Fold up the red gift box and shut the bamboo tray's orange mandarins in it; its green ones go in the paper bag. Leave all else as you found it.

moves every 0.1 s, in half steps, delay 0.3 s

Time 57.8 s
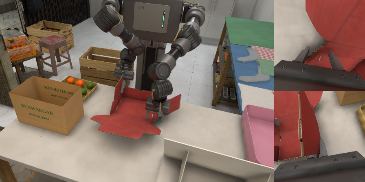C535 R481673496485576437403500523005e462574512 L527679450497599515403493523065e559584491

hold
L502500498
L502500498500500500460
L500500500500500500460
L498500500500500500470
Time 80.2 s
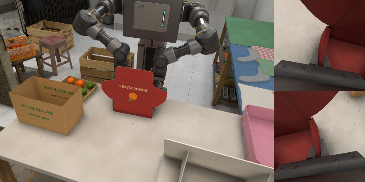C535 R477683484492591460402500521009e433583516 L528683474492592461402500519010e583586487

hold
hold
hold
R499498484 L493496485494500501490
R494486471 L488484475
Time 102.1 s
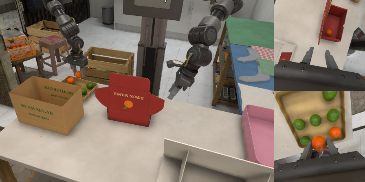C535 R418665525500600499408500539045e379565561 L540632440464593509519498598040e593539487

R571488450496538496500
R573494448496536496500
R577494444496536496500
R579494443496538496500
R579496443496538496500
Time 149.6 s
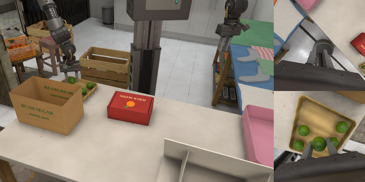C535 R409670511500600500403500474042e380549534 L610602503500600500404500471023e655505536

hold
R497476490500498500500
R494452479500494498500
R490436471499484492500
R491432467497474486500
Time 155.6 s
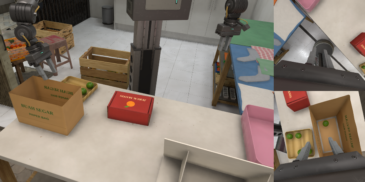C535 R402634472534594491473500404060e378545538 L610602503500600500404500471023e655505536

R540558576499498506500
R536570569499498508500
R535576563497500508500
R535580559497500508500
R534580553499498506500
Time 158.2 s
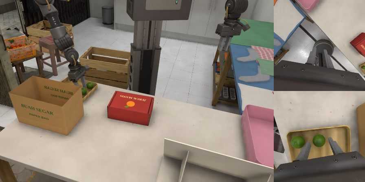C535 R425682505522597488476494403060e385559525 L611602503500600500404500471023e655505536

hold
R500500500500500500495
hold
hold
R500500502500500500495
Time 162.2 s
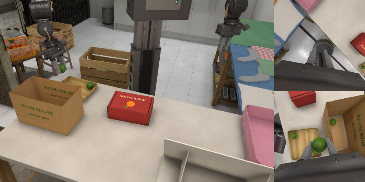C535 R405634478528594483473491404043e377541543 L611602503500600500404500471023e655505536

R481548424498502500500
R501576442
R518596459e533538439
R527600472
R532602479
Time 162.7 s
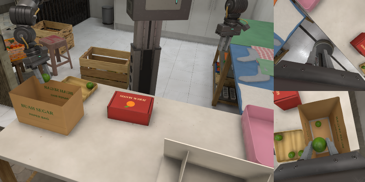C535 R397639456531593482472491404043e384550524 L610602503500600500404500471023e655505536

R532604483
R532602483
R532602483
R529588484
R523568488
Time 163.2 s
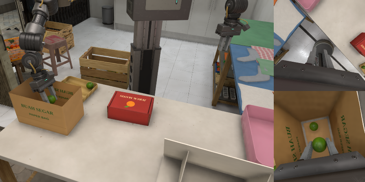C535 R404665449530594482472490404043e394563511 L611602503500600500404500471023e655505536

R517548493
R510532497498500500514
R504516498
hold
hold
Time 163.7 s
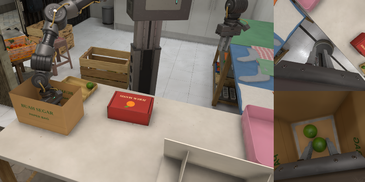C535 R410683445530594481472490405043e404576505 L611602503500600500404500471023e655505536

hold
hold
hold
hold
hold
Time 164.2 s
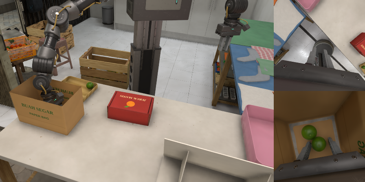C535 R410685445530593481472489405057e404576505 L611602503500600500404500471023e655505536

hold
hold
hold
hold
hold
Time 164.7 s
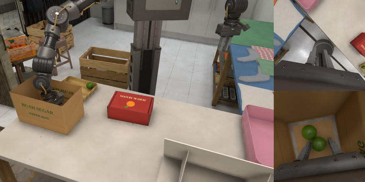C535 R410685445530593481472489405057e404576505 L611602503500600500404500471023e655505536

hold
R492478503
R483452509
R475422516
R472406522
R468396521
R468396521502500500500
R466396521504500504500
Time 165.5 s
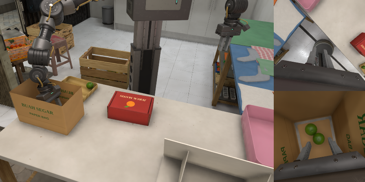C535 R405671448530593480472489405057e395565510 L610602503500600500404500471023e655505536

R468398523507500509500
R469400529511500513500
R472404540513500517503
R478426564511500515500
R484450587509500511500
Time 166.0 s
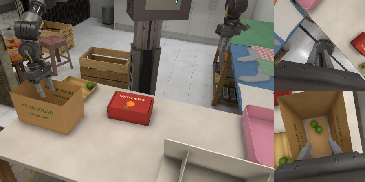C535 R397644454524596484472491404057e385550521 L611602503500600500404500471023e655505536

R491480604507500509500
R499500608505500508500
R502516611507500507500
R505524609507500507500
R503540599505498508500e489490555
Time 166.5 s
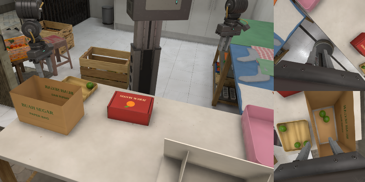C535 R393633476514599490473494404060e378543539 L610602503500600500404500471023e655505536

R504558591505498508500e495494538
R503572583505500506500e496500520
R501580580507500507500e497506506
R500582570505500506500
R500584566505498508500
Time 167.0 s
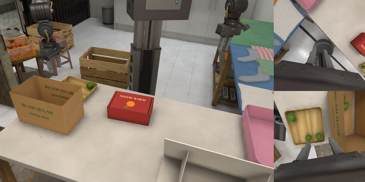C535 R394646501506600496474497404060e375540552 L611602503500600500404500471023e655505536

R501570552503498506500
R501552536504500504500
R500526518
hold
hold
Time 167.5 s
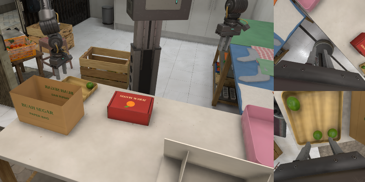C535 R394665516500600500475500403060e376543547 L611602503500600500404500471023e655505536

hold
R500500500
R500506500
R500530500
R500558500
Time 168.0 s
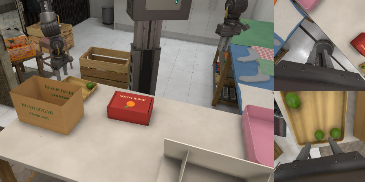C535 R394666517500600500474500403060e376544546 L611602503500600500404500471023e655505536

R500574500
R500574500
R500556500
R502534502
R502516502
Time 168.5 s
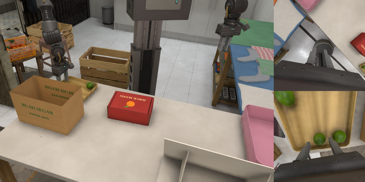C535 R394680517500600500474501403060e380551534 L611602503500600500404500471023e655505536

hold
hold
R500498500500500500495
hold
hold
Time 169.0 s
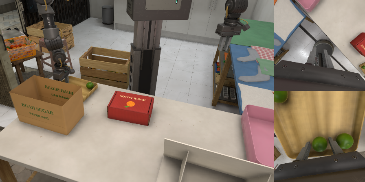C535 R394685517500600500474500403060e381555531 L611602503500600500404500471023e655505536

R500500500500500500495
hold
R500500500500500500495
hold
R500500500500500500495
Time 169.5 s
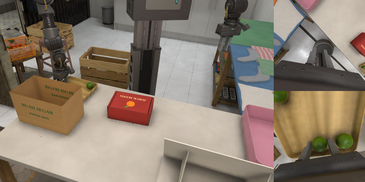C535 R394685517500600500474500403050e381555531 L611602503500600500404500471023e655505536

hold
hold
R500496500
R500478500500500500495
R500456500
R500432502
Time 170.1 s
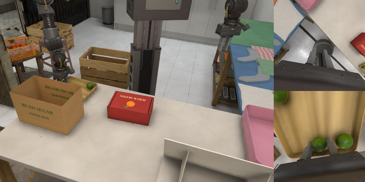C535 R394685517500600500474500403043e381555531 L611602503500600500404500471023e655505536

R502422502
R500446502
R500480500
hold
hold
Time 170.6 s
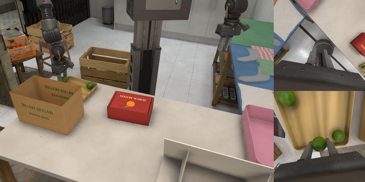C535 R394670517500600500474500403043e377545543 L611602503500600500404500471023e655505536

hold
hold
R501478492504500500500
R502456478508502499500
R503430460
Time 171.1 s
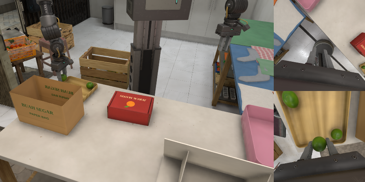C535 R394670517500600500474501403043e377545543 L610602503500600500404500471023e655505536

R505414448504502498500
R505410438
R506416430504500500500
R505422420504500500500
R508428410504500498500
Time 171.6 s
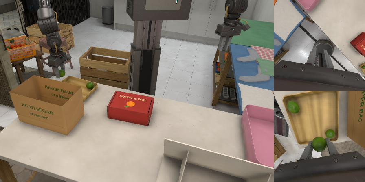C535 R394654508502600504473504404043e376542546 L611602503500600500404500471023e655505536

R509444402
R509458396504500500500
R509472392
R510482388502502500500
R510490388502502500500e553514398
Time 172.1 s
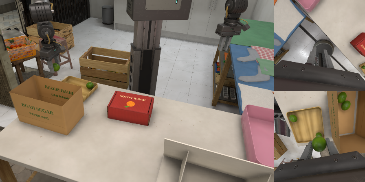C535 R396636487503600507473507404043e380544533 L611602503500600500404500471023e655505536

R510500390502500500500e564502393
R509526402502500500500e571496398
R509556420e570508408
R506584454e554522436
R501604484e537540465
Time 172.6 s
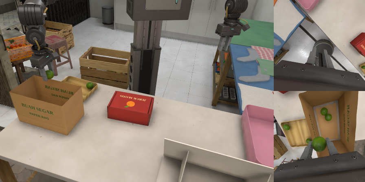C535 R399634458504599510472510404043e395547506 L610602503500600500404500471023e655505536

R500614504
R501616512
R503614514
R503610512
R503596510
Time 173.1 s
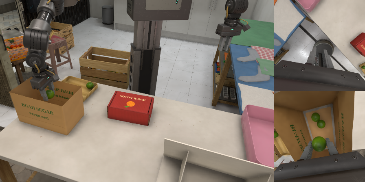C535 R401657451504599510472511405043e406558496 L611602503500600500404500471023e655505536

R501576508
R499552506
R499534506500500502514
R500516504
R502506500
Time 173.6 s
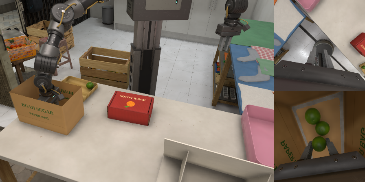C535 R401682454503599510472511405043e415574494 L611602503500600500404500471023e655505536

hold
hold
hold
hold
hold
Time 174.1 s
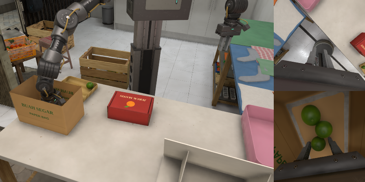C535 R401685454503599510472510405057e417576493 L611602503500600500404500471023e655505536

R498476498
R498450496
R497424492
R499408492
R497396490
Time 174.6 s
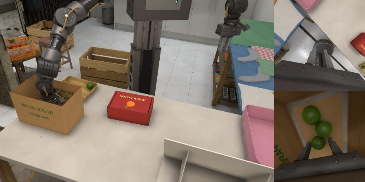C535 R401680453502599510472510405057e414572494 L611602503500600500404500471023e655505536

R497396490
R497396492
R496398496
R496398500
R495404510500500500503e474442526
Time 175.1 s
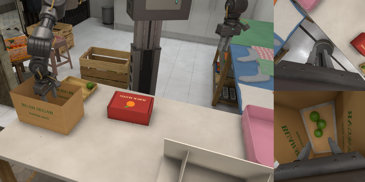C535 R400655451503600510472510405057e404554497 L611602503500600500404500471023e655505536

R491424539498502500500e451450552
R484452573498506500500
R480482595498506502500
R481504599498506502500
R483518599498506502500
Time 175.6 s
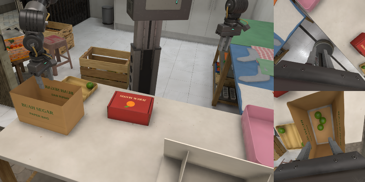C535 R398633458502600508470508405060e393542509 L611602503500600500404500471023e655505536

R484528593496506500500
R487546585496506500500
R487562579496508500500
R488572573498508502500
R486576565496506502500
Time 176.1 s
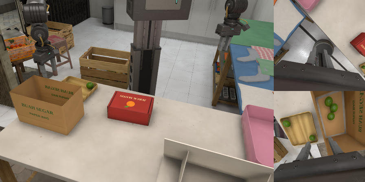C535 R393639482501600504465505406060e380545533 L611602503500600500404500471023e655505536

R489582561496506502500
R491580557496506500500
R492566543496504500500
R493548530496504500500
R497526516
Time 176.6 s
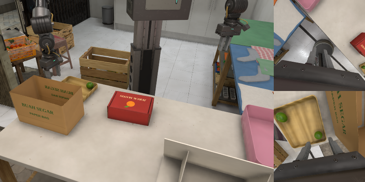C535 R390659499500600501459501409060e377546540 L611602503500600500404500471023e655505536

R499508506
hold
hold
hold
hold
R500528500
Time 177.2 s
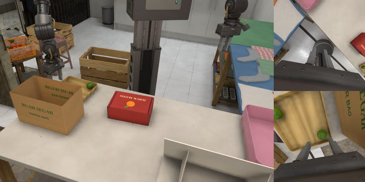C535 R389666504500600500458500409060e378547540 L611602503500600500404500471023e655505536

R502558502
R502564502e520528452
R500552500e515528465
R500538500e512526477
R502532504
R500528502
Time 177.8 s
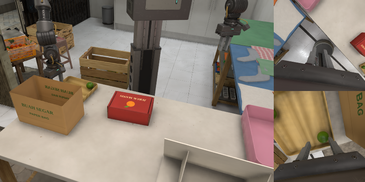C535 R389676504500600500458500409060e381552531 L611602503500600500404500471023e655505536

R500522500
R500514500
R500508500
R500504500
hold
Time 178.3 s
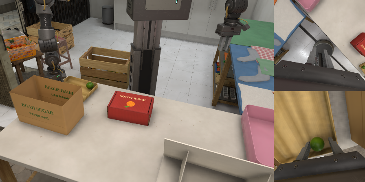C535 R389684504500600500458500409060e383556527 L610602503500600500404500471023e655505536

hold
R500500500500500500495
hold
hold
R500498500500500500495
hold
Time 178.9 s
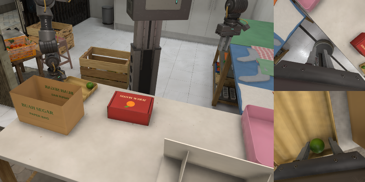C535 R389685504500600500458500409060e384557526 L611602503500600500404500471023e655505536

R500500500500500500495
hold
R500500500500500500495
hold
R500500500500500500495
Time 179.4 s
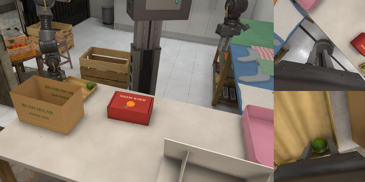C535 R389685504500600500458500409046e384557526 L611602503500600500404500471023e655505536

hold
R502500502500500500495
R502496502
R500478500
R498456500500500500505
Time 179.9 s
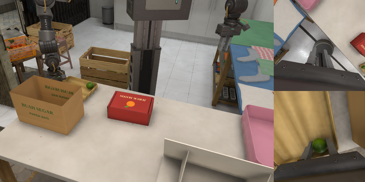C535 R389685504500600500458500409042e384557526 L611602503500600500404500471023e655505536

R500432500
R502422500
R500446500
R500480502
hold
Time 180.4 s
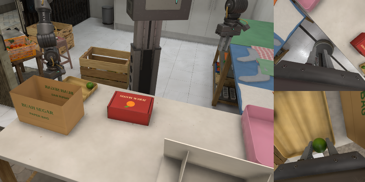C535 R389672504500600499458500409042e379549535 L611602503500600500404500471023e655505536

hold
hold
hold
R501484494496494502500
R501466484492488503500
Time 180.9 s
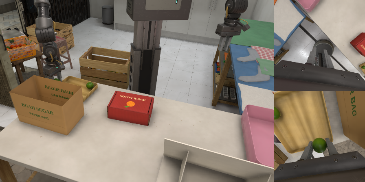C535 R389670504501600500458500409042e379548537 L610602503500600500404500471023e655505536

R502438472492488503500
R503416464496492502500
R502406454498496502500
R501406446498496502500
R501410438498496502500
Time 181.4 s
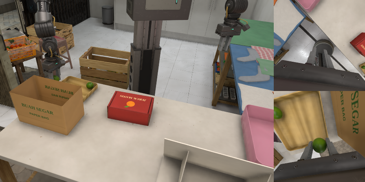C535 R390658499499600495465495407042e377544543 L610602503500600500404500471023e655505536

R502416428498496502500
R503436414498496502500
R505454402498494502500
R505476394
R505496394498496502500
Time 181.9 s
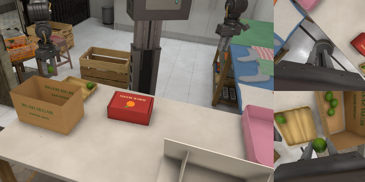C535 R390636482498600492468492406042e377543540 L611602503500600500404500471023e655505536

R504532410498496502500
R500564430496496502500
R496590455
R496602474498500502500e530538454
R495608486e532538461
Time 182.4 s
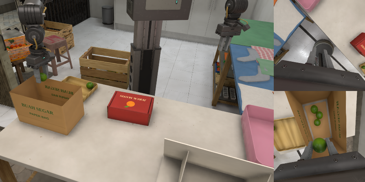C535 R391640457498600491472491404042e386548520 L611602503500600500404500471023e655505536

R497608490e533548463
R497610492
R497606494
R497594494
R496576496
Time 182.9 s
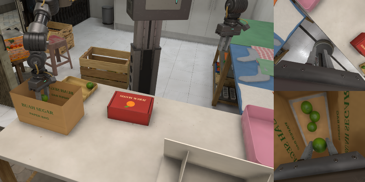C535 R391667452497600491472490405042e395561509 L611602503500600500404500471023e655505536

R496550498
R498532500498500500515
R498516500
hold
hold
